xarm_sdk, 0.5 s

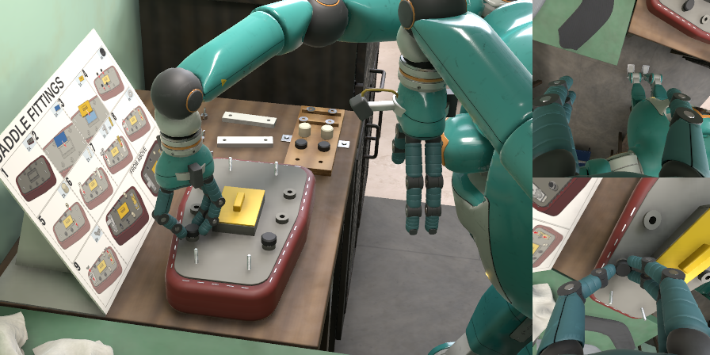R 581 50 88, -4 -2 -100, -88 -47 5, 15, tips 0 -16 145, 12 16 146, -12 16 146. L 300 250 291, 0 0 -100, 0 -100 0, 126, tips 0 75 145, 12 -74 147, -12 -74 147. Base. Camera 543 1144 912, -6 -83 -56, -100 6 1
right.set_servo_cartesian([581.2, 49.6, 87.5, 177.3, 0.1, -61.9])
right.set_gripper_position(102)
right.move_thumb(0.0, -16.0, 144.6)
right.move_index(11.5, 16.3, 146.3)
right.move_middle(-11.5, 16.1, 146.1)
left.set_servo_cartesian([300.4, 249.8, 291.3, 179.9, -0.1, 0.1])
left.set_gripper_position(850)
left.move_thumb(0.0, 75.1, 145.4)
left.move_index(11.5, -74.1, 146.5)
left.move_middle(-11.5, -74.1, 146.5)
base.move(0.0, 0.0, 0.0)

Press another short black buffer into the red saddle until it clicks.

right.set_servo_cartesian([568.6, 15.4, 116.6, 177.3, 0.1, -62.4])
right.set_gripper_position(142)
right.move_thumb(0.0, -18.0, 143.6)
right.move_index(11.5, 19.2, 145.3)
right.move_middle(-11.5, 19.1, 145.1)
left.set_servo_cartesian([300.7, 249.8, 290.8, 179.9, -0.1, 0.1])
base.move(-0.2, 0.0, 0.0)
